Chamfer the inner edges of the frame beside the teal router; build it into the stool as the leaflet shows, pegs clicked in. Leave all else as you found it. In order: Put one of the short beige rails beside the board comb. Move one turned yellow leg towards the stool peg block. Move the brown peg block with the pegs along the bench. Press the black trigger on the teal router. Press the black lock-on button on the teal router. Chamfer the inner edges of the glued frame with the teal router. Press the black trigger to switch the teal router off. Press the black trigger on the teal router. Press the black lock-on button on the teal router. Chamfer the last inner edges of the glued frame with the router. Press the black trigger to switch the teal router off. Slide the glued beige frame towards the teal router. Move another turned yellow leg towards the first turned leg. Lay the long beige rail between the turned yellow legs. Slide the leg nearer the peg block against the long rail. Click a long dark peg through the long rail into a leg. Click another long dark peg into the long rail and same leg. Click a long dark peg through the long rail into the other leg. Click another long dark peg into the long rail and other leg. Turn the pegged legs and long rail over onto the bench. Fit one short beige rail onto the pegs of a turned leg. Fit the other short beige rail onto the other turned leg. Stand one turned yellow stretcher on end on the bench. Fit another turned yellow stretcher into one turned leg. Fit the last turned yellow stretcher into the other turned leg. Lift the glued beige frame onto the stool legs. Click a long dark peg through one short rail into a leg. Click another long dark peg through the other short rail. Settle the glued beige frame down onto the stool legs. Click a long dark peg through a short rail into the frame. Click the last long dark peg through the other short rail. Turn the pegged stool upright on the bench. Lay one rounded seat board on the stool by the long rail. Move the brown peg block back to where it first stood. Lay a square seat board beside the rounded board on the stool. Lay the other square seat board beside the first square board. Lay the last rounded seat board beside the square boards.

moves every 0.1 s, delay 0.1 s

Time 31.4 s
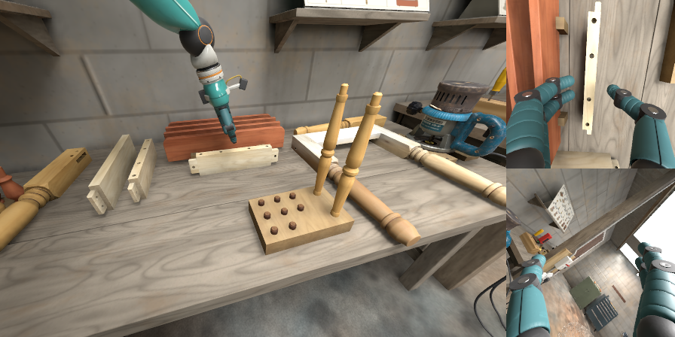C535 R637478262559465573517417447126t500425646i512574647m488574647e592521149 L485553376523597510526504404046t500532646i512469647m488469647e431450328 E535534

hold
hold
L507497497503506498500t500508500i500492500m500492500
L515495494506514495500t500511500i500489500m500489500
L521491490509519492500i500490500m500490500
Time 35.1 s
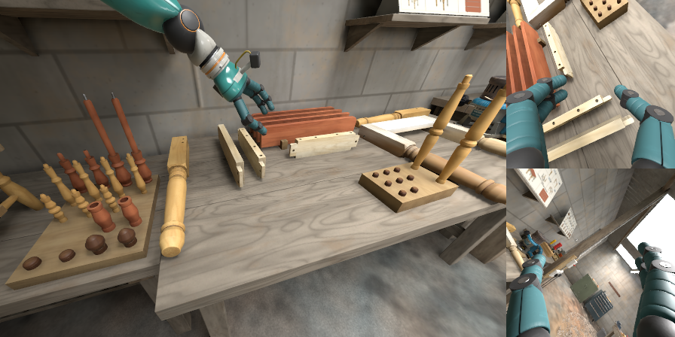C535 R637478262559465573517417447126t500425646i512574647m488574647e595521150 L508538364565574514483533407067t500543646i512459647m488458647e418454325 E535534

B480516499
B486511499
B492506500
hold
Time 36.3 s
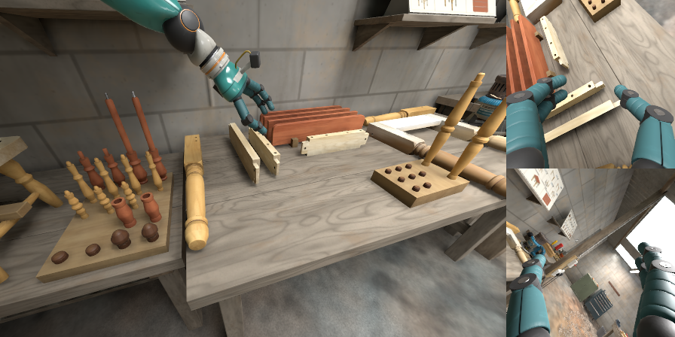C535 R637478262559465573517417447126t500425646i512574647m488574647e592521149 L508537364565574515482534408067t500543646i512459647m488458647e416454324 E535534

L507478507508507502500
L509489498504509505500
L509500496505514510500
L505508496507518515500
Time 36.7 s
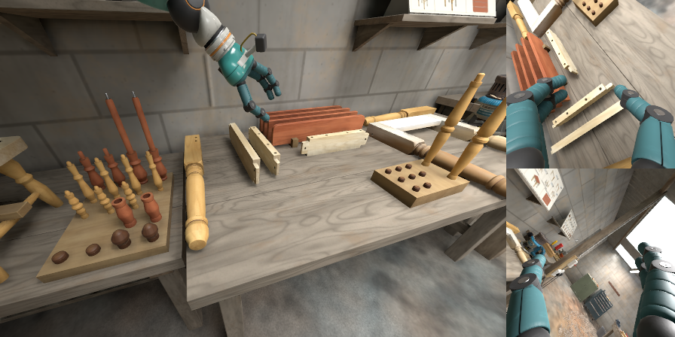C535 R637478262559465573517417447126t500425646i512574647m488574647e592521149 L512530366563576515468543415067t500543646i512459647m488458647e417451324 E535534

L495515498507520518500
L485520502507520519500e517500505
L475523505506518520500
L466525508505517522500
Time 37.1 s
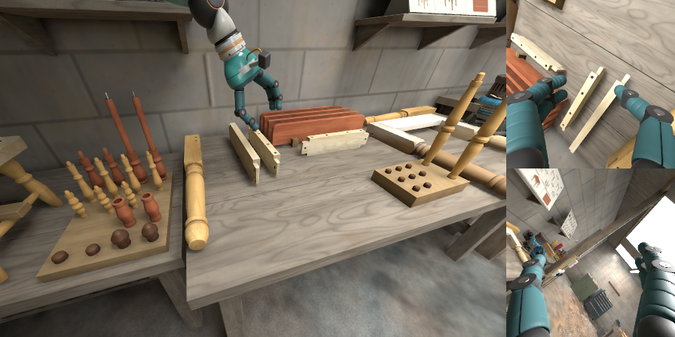C535 R637478262559465573517417447126t500425646i512574647m488574647e592521149 L507537366544590508434538435067t500543646i512459647m488458647e425451327 E535534

L459526510504517522500
L454526510503515522500
L451523510501513522500e509504502
L450520510500512521500e509503502
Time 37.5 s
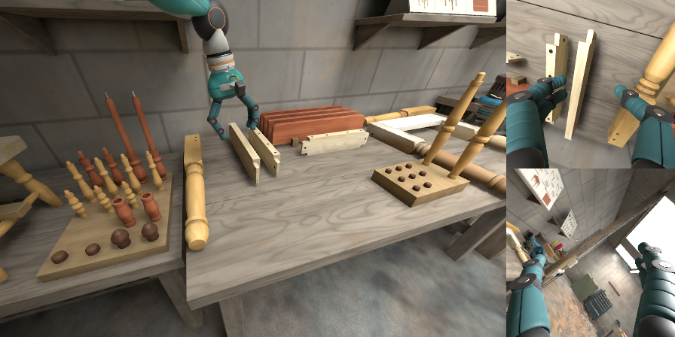C535 R637478262559465573517417447126t500425646i512574647m488574647e593521149 L488549370513599505412514455067t500543646i512459647m488458647e428453328 E535534

L449516509499511520500
L449515506497510520500
L457510506497508516500
L469507504498506511500
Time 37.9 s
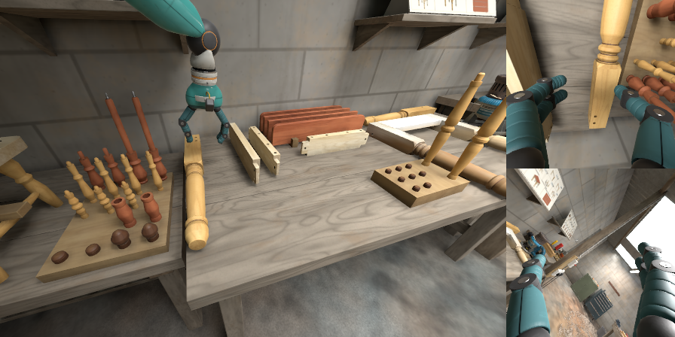C535 R637478262559465573517417447126t500425646i512574647m488574647e592521149 L465556374484599503405485471067t500543646i512459647m488458647e431455329 E535534

L483504501499503507500
L496501500
hold
hold
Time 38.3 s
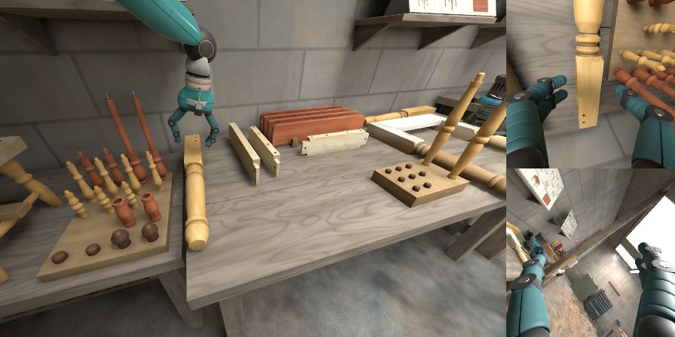C535 R637478262559465573517417447126t500425646i512574647m488574647e592521149 L458557374476597502406477475067t500543646i512459647m488458647e431457329 E535534

hold
hold
L497508499
L494517497501499500500
L492524496e503510501
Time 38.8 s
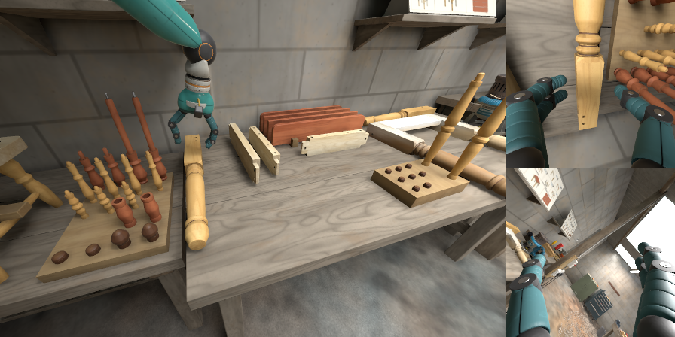C535 R637478262559465573517417447126t500425646i512574647m488574647e592521149 L457560374476597502406477475067t500543646i512459647m488458647e431458329 E535534

L493526497501499500500
L495524498
L497520498
L499516499
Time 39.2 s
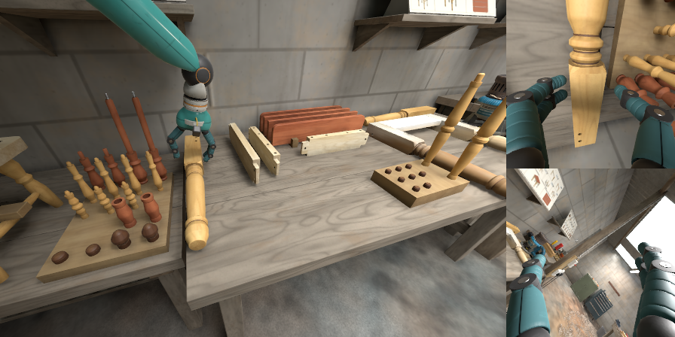C535 R637478262559465573517417447126t500425646i512574647m488574647e592521149 L455571373475597503406477473067t500543646i512459647m488458647e432463329 E535534

L501515500
L500513500
L500509500
L500505500
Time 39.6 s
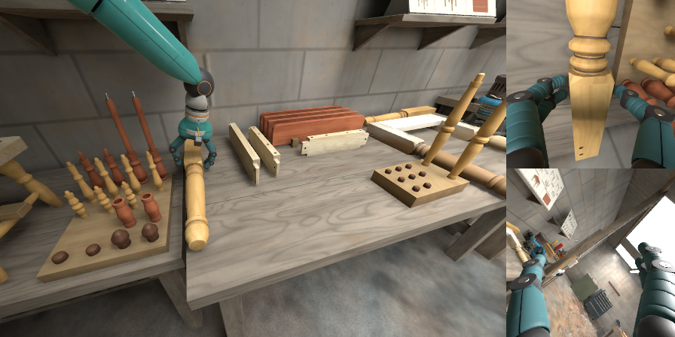C535 R637478262559465573517417447126t500425646i512574647m488574647e592521149 L455577372476597503406477473067t500543646i512459647m488458647e434468329 E535534

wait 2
Lt500496500i500504500m500504500
Li500505500m500505500
Lt500495500i500505500m500505500
Lt500495500i500505500m500505500
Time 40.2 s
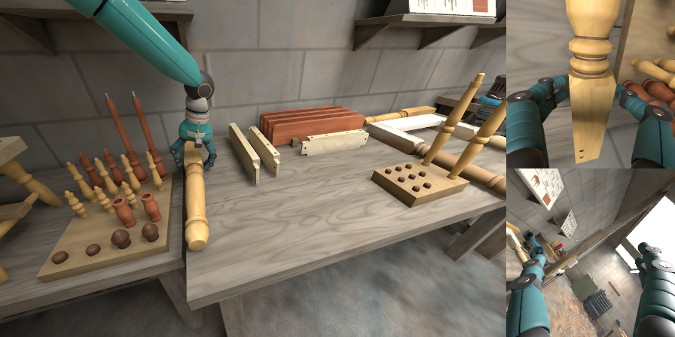C535 R637478262559465573517417447126t500425646i512574647m488574647e592521149 L455578373476597503406477473062t500541646i512461647m488461647e435469329 E535534

Lt500495500i500505500m500505500
Lt500495500i500501500m500505500
Lt500495500i500499500m500499500
Lt500494500m500498500
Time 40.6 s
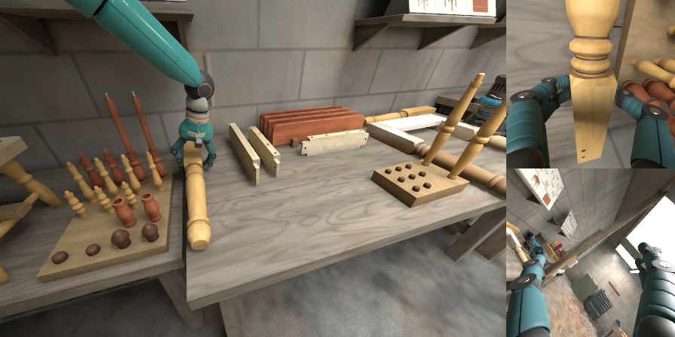C535 R637478262559465573517417447126t500425646i512574647m488574647e592521149 L455577373476597503406477473053t500535646i512464647m488465647e434469329 E535534

Lt500494498i500506499m500506499
Lt500482495i500516497m500516497
Lt500472489i500525494m500525494
Lt500469488i500525493m500525493
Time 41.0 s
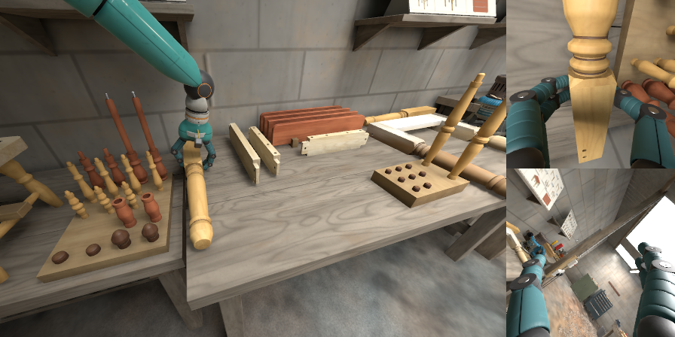C535 R637478262559465573517417447126t500425646i512574647m488574647e592521149 L455578373476597503406477473049t500532645i512465646m488466647e434469329 E535534

Lt500469488i500526493m500526493
hold
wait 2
L500493500
L500485500
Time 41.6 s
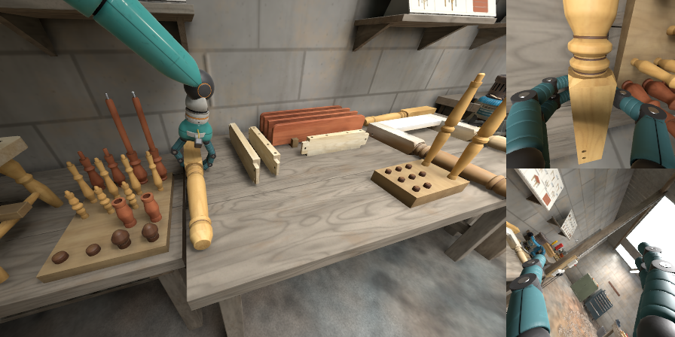C535 R637478262559465573517417447126t500425646i512574647m488574647e592521149 L455578373476597503406478473047t500531645i512466646m488467646e434469329 E535534

L500477501
L500472499e494480500
L500470500e494478499
L501471500
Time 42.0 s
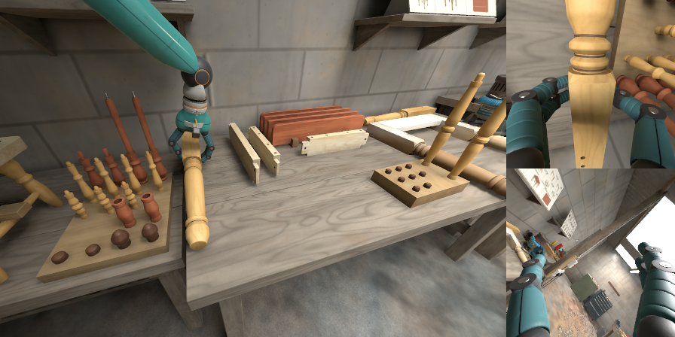C535 R637478262559465573517417447126t500425646i512574647m488574647e592521149 L455569372476597503406478473047t500530645i512466646m488467646e432463329 E535534

L500472499
L500473500
L500476500
L501482500
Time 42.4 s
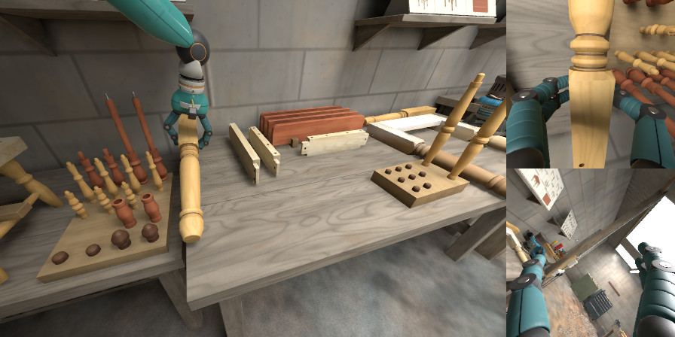C535 R637478262559465573517417447126t500425646i512574647m488574647e592521149 L455557373476597504406478473047t500530645i512466646m488467646e428455328 E535534

L500490500
hold
hold
L513501494499502501500
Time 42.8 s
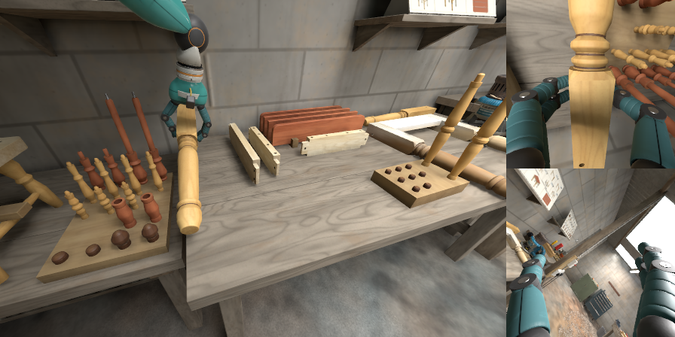C535 R637478262559465573517417447126t500425646i512574647m488574647e592521149 L455552373476597504406477473047t500530645i512466646m488467646e426453327 E535534

L526503488499505501500
L538504483500507501500e522499504
L544504478501508501500e527499504
L546503475501508501500e528499503
